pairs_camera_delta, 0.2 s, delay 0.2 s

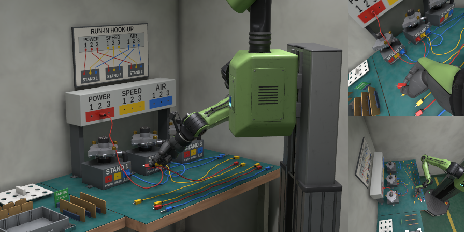R -80 174 1995, -72 66 -21, -7 24 97, 1, tips 16 35 124, 16 58 125, 7 45 63, -10 44 56. Base. Camera 733, -1 -98 -21

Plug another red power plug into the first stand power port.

position x=+0 y=+0 z=+0 grip=-1 thumb thumb_x=+2 thumb_y=+14 thumb_z=-4 index index_x=+2 index_y=-13 index_z=-5 middle middle_x=+0 middle_y=+0 middle_z=+0 ring ring_x=+0 ring_y=+0 ring_z=+0 | base forward=+0 left=+0 turn_left=-0.5
